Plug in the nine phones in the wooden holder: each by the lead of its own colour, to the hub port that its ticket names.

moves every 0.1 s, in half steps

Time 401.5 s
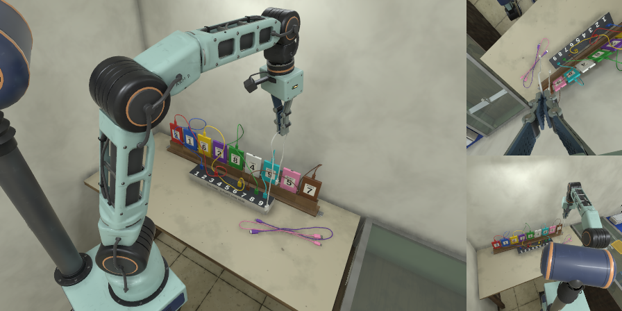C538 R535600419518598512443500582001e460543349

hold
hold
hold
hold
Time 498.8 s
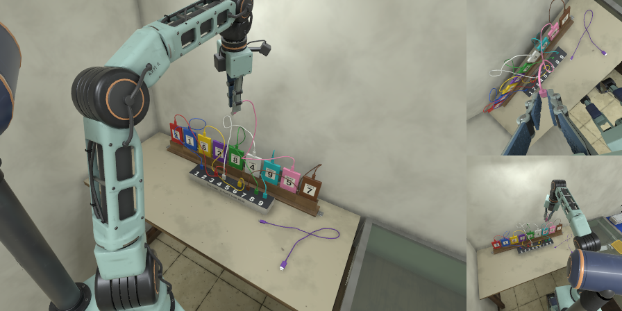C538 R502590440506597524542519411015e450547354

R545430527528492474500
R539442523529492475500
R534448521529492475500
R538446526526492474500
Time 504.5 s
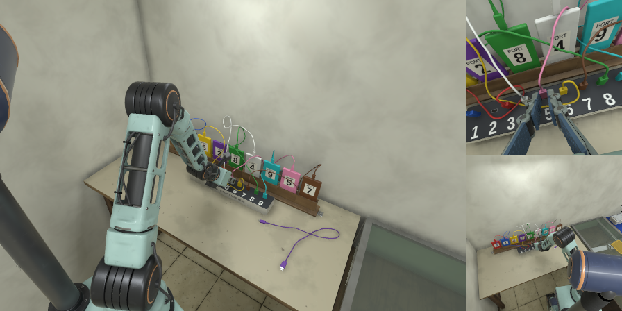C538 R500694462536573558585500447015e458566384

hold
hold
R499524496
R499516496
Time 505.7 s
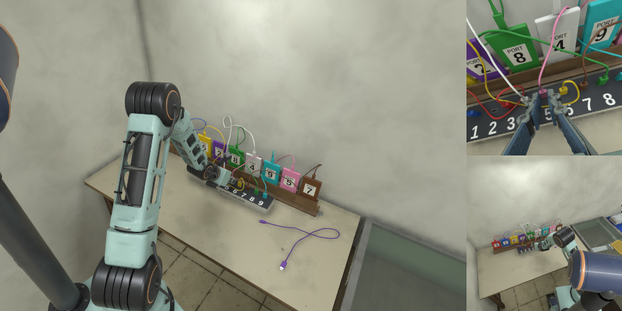C538 R500694462536573558585500447015e458565384

R497538493
R494538491
R498538494
R499538498
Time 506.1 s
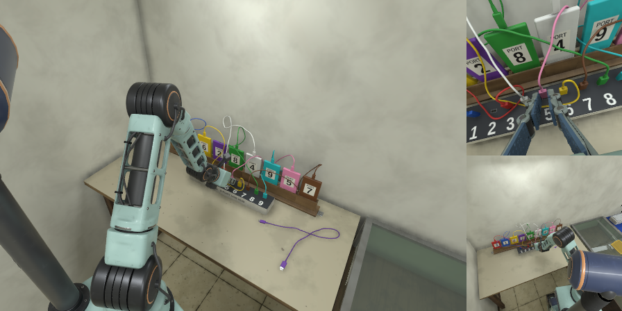C538 R500695462537572559585500447015e458566385

R499536496
R498530494
R498520494
R498508494
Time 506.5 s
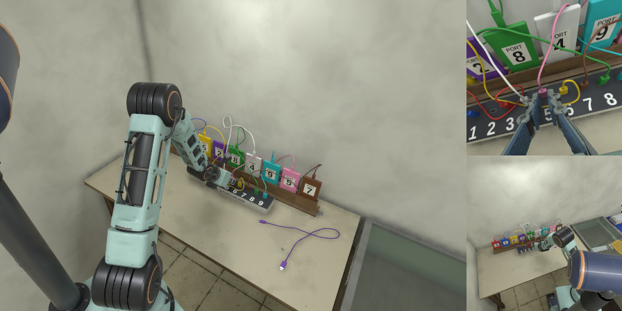C538 R500695462536573558585500447015e458566385

R498502494
R499498496
hold
hold
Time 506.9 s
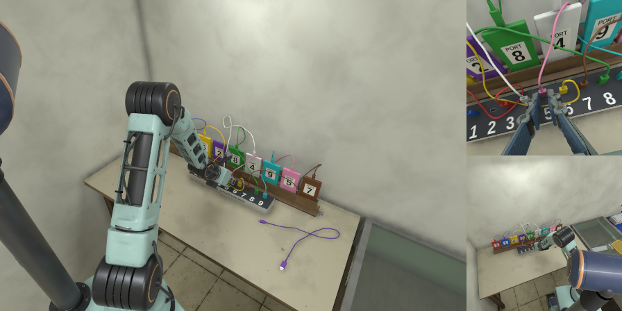C538 R500695462535575556585500447015e458565384

R499490496
R499482496
R499480498
R500486500
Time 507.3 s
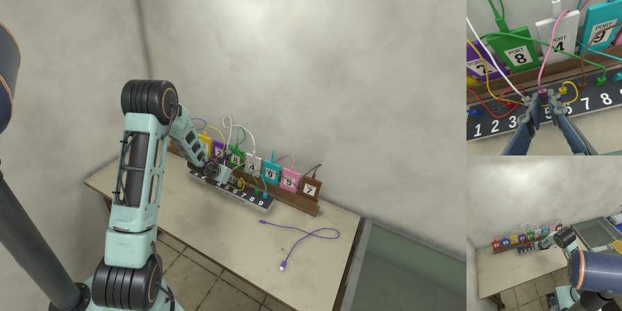C538 R499692462535575556585500447015e457563382

hold
R500496500
R500500500
hold
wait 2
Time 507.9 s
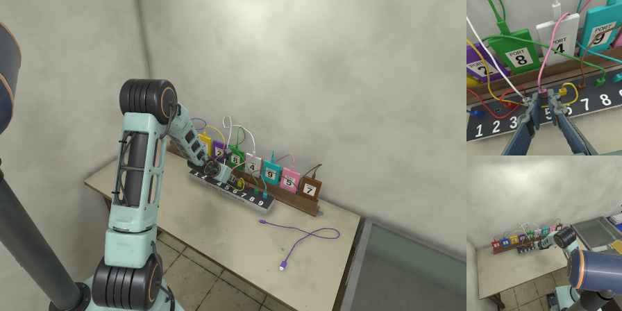C538 R500691462535575556585500447015e456563382

R491486489
R483474479499502503500
R480474478490508506500
R480484487479514513500
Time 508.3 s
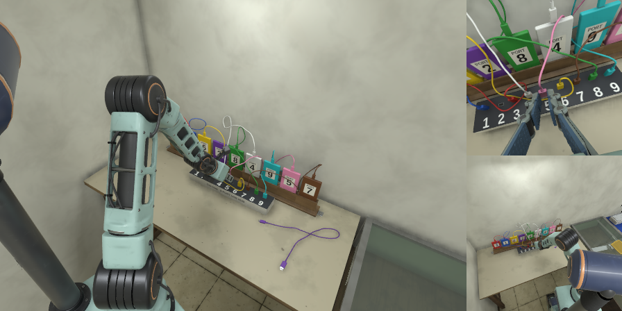C538 R497687458534579551583500444015e452559378

R474486495475516519500
R475488497475518519500
R480490497475520519500
R482492499474520521500
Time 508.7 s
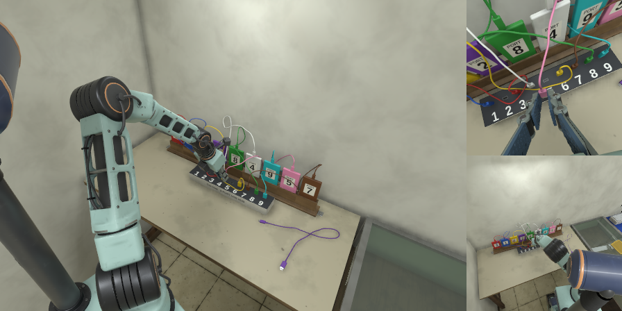C538 R491684457527591531574500433015e432564381

R486494497475520523500
R488496496477520522500e501532534
R488498496477520524500e514532535
R488500498478520526500e528532536
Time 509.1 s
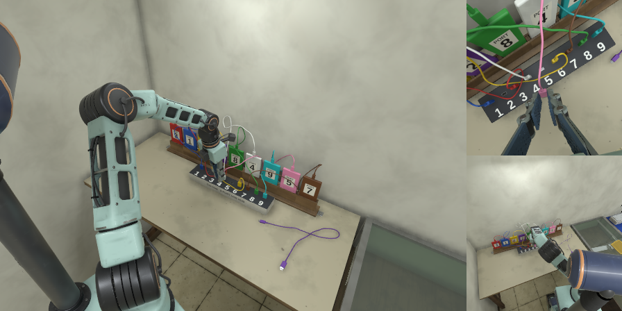C538 R489683457514598511563500423015e431571388

R488500498481520527500e538530534
R488500498481520529500e543530532
R490500497483518528500
R491500499483518528500
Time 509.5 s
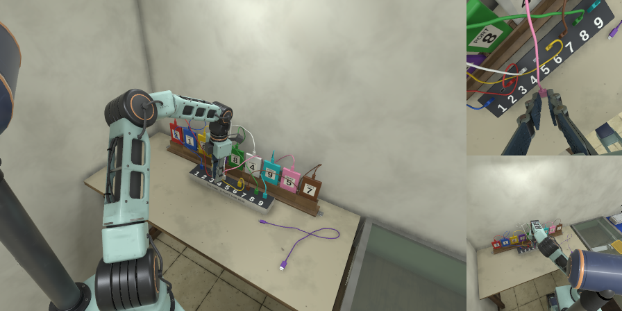C538 R486683457494600496551500414015e440577395

R491502499484520530500
R490502497486520529500
R490502497488518529500
R488502498489520530500
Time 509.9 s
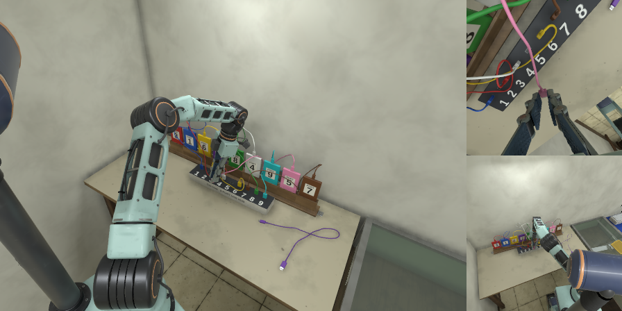C538 R484683457471595488538500408015e452585400

R490504497489520532500
R492506497491520532500
R491506495491520532500
R490506496493518531500
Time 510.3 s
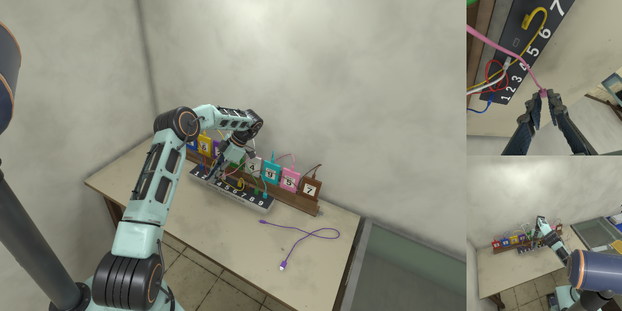C538 R482684456448584487524500403015e464592403

R490508496494518533500
R490510496494520533500
R490510496496520534500
R489512494498520533500
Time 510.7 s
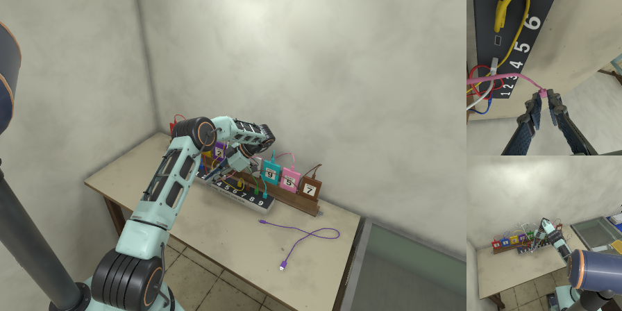C538 R479686455427568493509500400015e475598403

R489514494500520532500
R486518493498520533500e534534499
R487522494500518532500
R487526494502518532500
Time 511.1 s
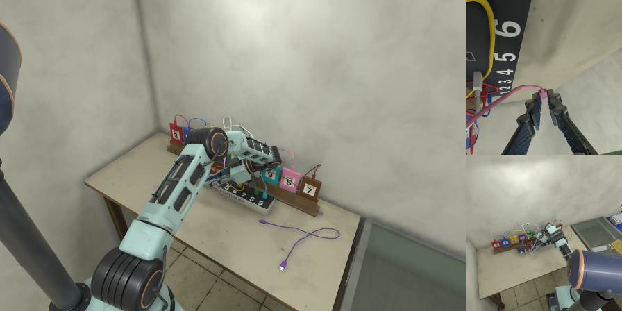C538 R477691453413549504495500400015e483605403

R486540493502516527500
R484552493502512521500
R488558496503508512500
R496556500501504504500
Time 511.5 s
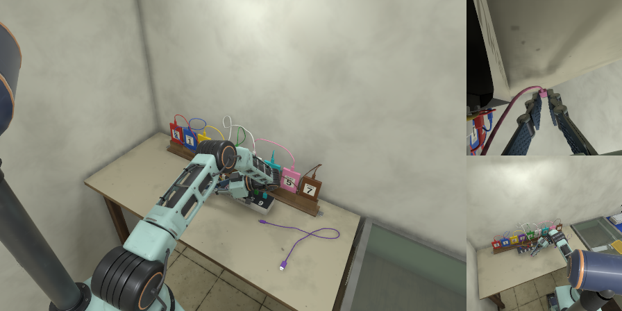C538 R474702452408538512487501401015e489615402

R498544501
R497532499
R495522498
hold
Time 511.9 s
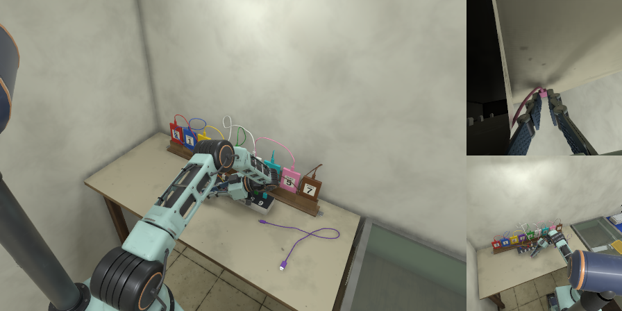C538 R475705453411544513487502401015e488615403

hold
hold
R494498496
R495484493e512518497
R495474493
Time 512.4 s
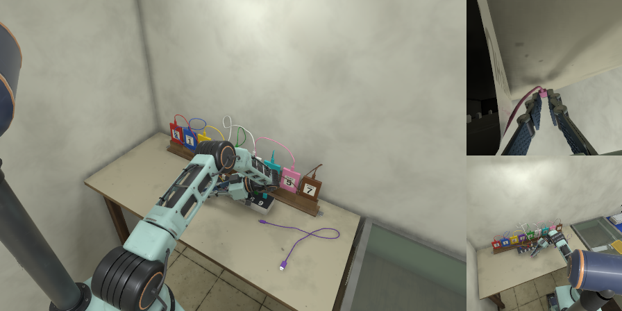C538 R474703452409539512487501401015e488615403

R500468494498500505500
R506456493496500491500
R509446490495500476500
R506442489494498468500
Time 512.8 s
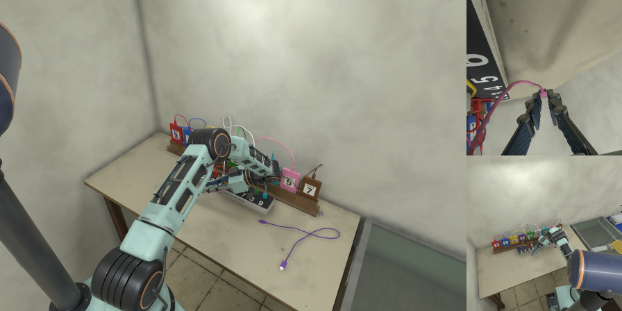C538 R475693450413548512486499401015e485604402

R509448490493498471500
R507468495495498483500
hold
R500500500
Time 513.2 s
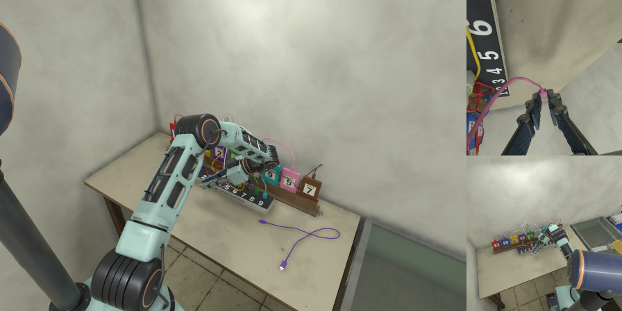C538 R476687449419558510487498401015e478593400

R500500500500500500500
hold
R500498500
R500480500e491490499
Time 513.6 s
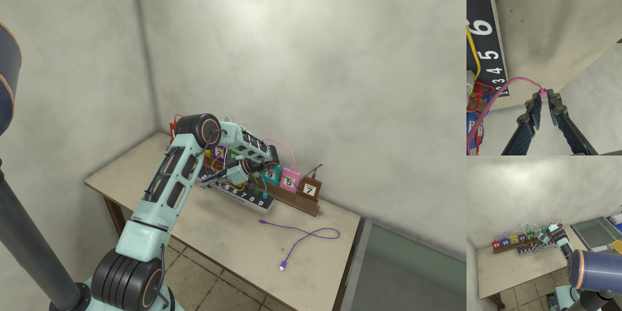C538 R476687449419558510487498401015e478593400

R503460501499498498500
R509452507498494490500
R520458511499488481500
R520468513498482475500
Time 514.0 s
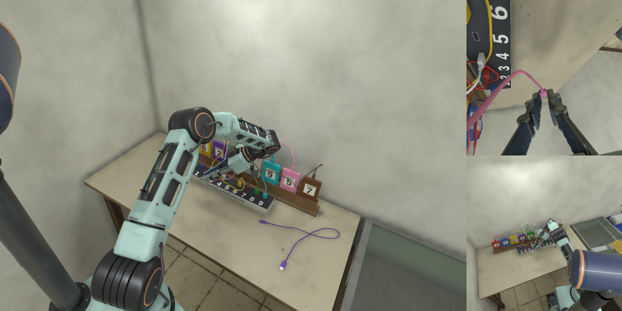C538 R479677451425566504493499400015e475588398

R518480512500478472500
R518486512499478470500
R518490512500478468500
R515492511503478469500
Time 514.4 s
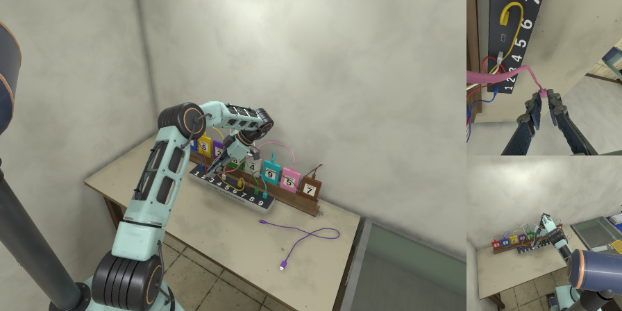C538 R483674454442581493510499401015e468586399

R513494510504478468500
R512496508506478467500
R512496508507478469500e447484497
R512496508507478469500e447484496
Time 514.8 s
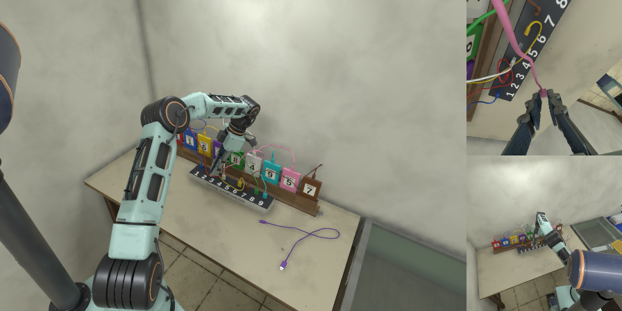C538 R486673456464593490526499403015e459582398

R509500507507480469500
R509500507511478470500
R510500504512478471500
R510500504512478471500
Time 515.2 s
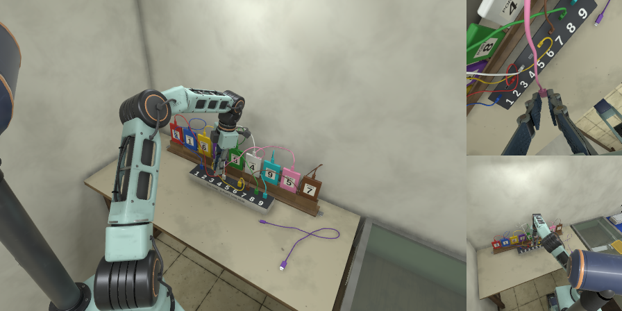C538 R488673457487599494541500409015e448577395

R511500506514478471500
R509500507514478471500
R510502504515480472500
R510506504517480474500
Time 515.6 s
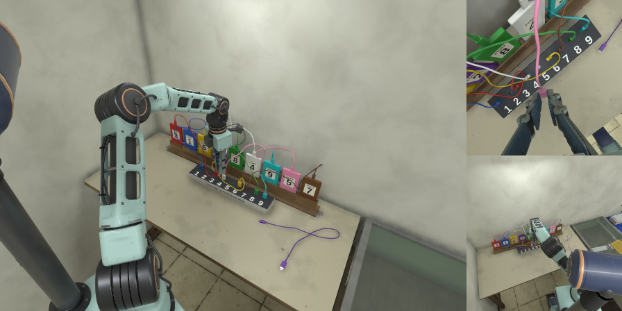C538 R490673458508600505556500417015e438571390

R512506504518478475500
R512506504520478475500
R512508504520478475500
R510510504521478477500
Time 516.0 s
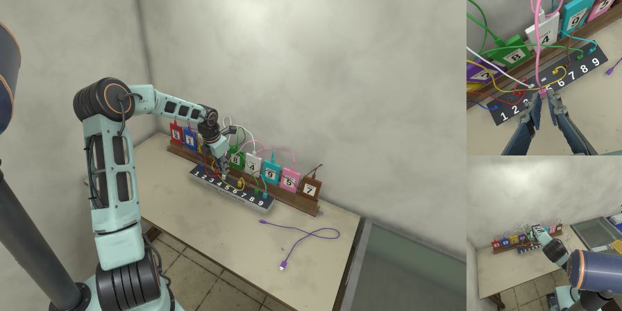C538 R493675459524594523569500428015e433565382

R511512506522478478500
R514516507524480480500
R516518507525480481500
R517522506525480481500
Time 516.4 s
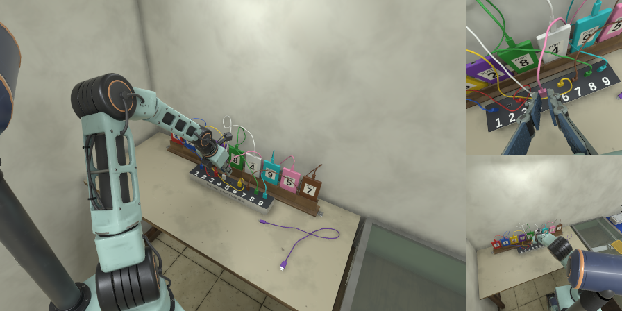C538 R496679460532584543579500439015e436560377

R517524504523480482500
R516532509518484486500
R513544512512490493500
R510546513508496499500
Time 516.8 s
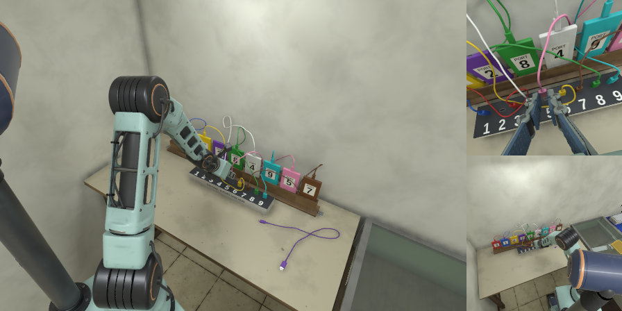C538 R499687461535576555585500447015e453560378

R506540509
R501522504
R501508502
hold
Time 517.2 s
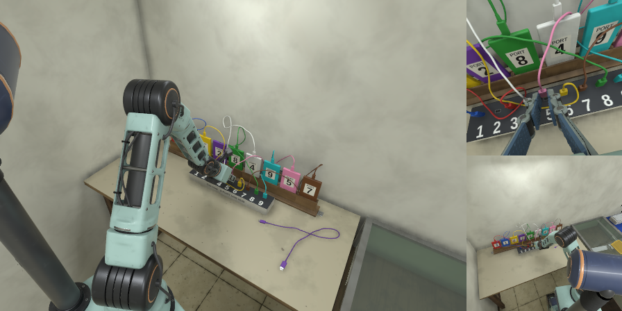C538 R500691462534575556585501447015e458563381

hold
R499508496503500497500
R498514494506500493500
R499514496504500494500
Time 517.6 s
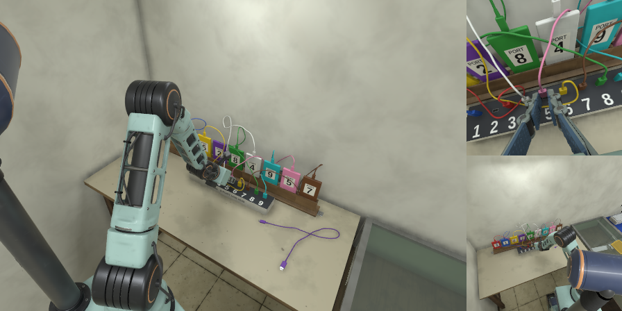C538 R499693462536573558585500447015e458564383

R499510498
R500510500
R500512500
hold
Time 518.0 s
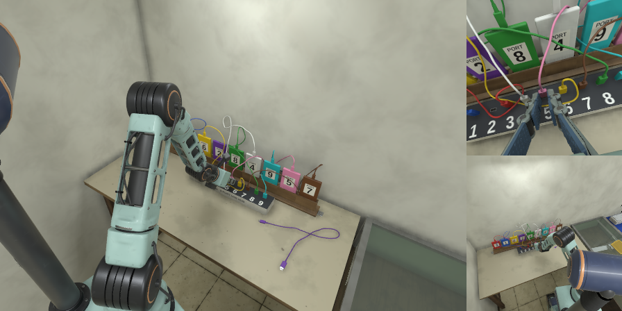C538 R499695462537572558585499447015e458565384

hold
hold
R499514498
R499520498
R499526498
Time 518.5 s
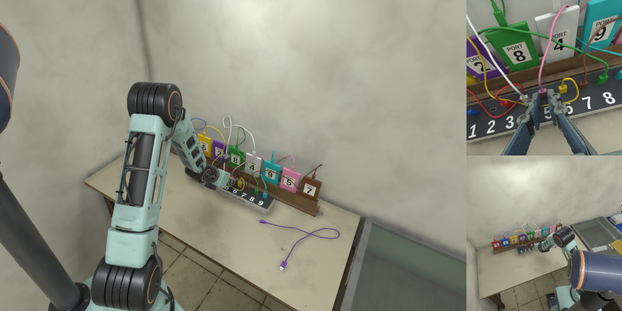C538 R499695462537571559585499447015e459566385

R499530498
R499532498
R499530498
hold
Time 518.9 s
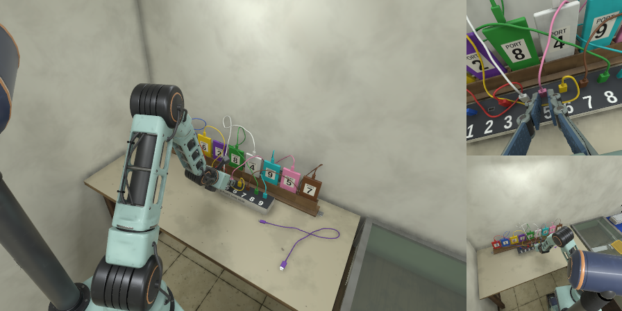C538 R499696462538570560585499447015e459567386

hold
R499514498
R499506498
R500502500
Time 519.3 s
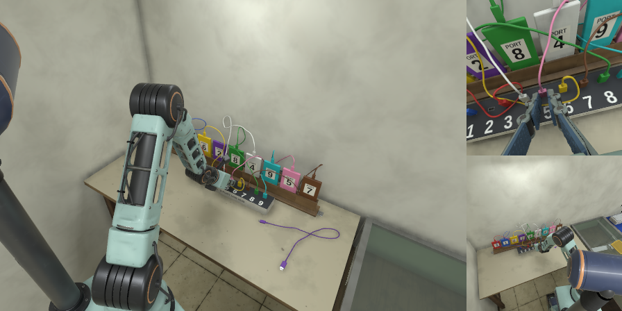C538 R499696462537572559585499447015e459567385

R500498500
hold
R499498498
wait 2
R499498498500500500510
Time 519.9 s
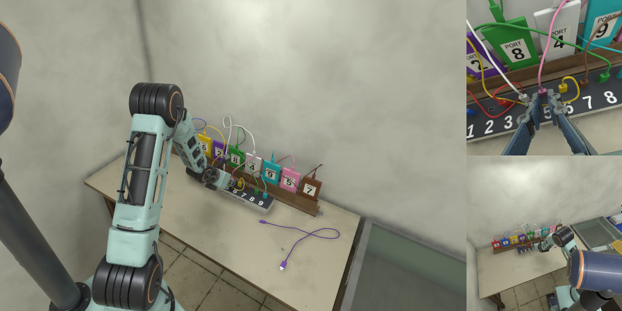C538 R499696462537573558585499447015e459566385

R499498498500500500509
hold
hold
hold
hold
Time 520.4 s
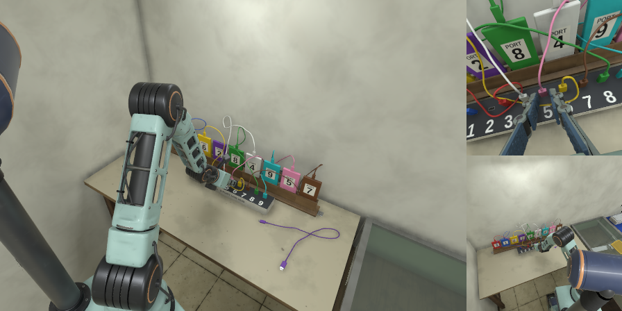C538 R499696461537573558585499447024e459566385

R494488491
R490476480498500501500
R493464462496500501500
R501460444491500506500
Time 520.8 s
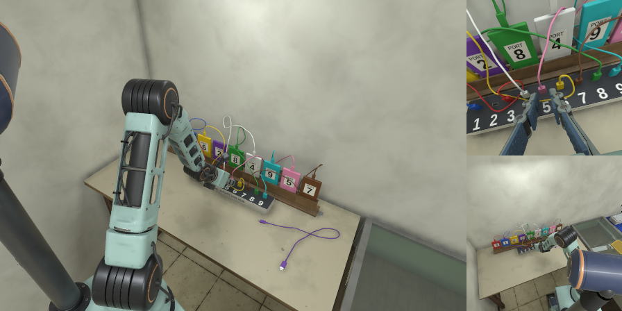C538 R498691457536574557585499447024e457562380

R521462429483500511500
R542472423474502517500
R555484428469502519500
R556494436469502519500
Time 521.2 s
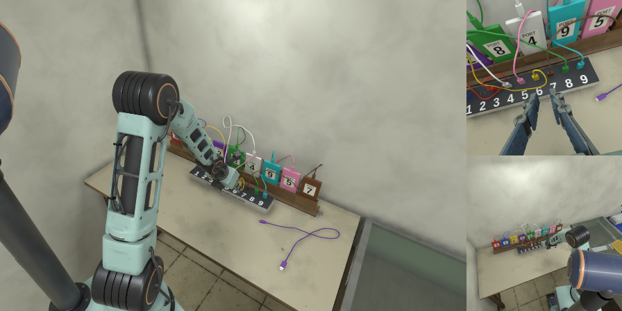C538 R505685442528585544585499447024e460553367

R553498444469502519500
R552498447468502522500
R548498453468502522500
R548498453467502520500
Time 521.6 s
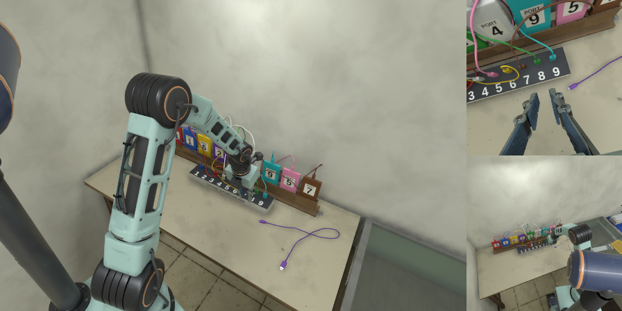C538 R517685431514597522584500446024e466555368

R544500454469502519500
R544500454468502522500
R543500457468502522500
R541500458470502521500
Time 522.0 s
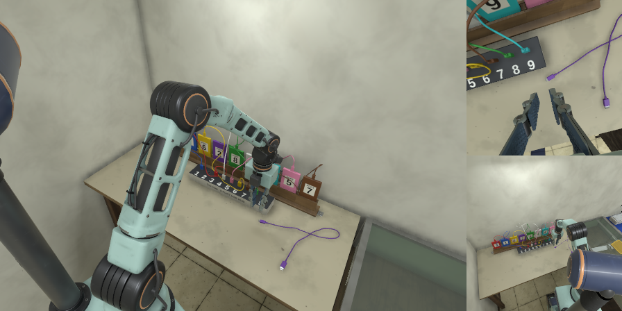C538 R526684421499600498584500445024e475562375

R541502458470502521500
R546502454470502521500
R546504454470502521500
R545502452470502521500
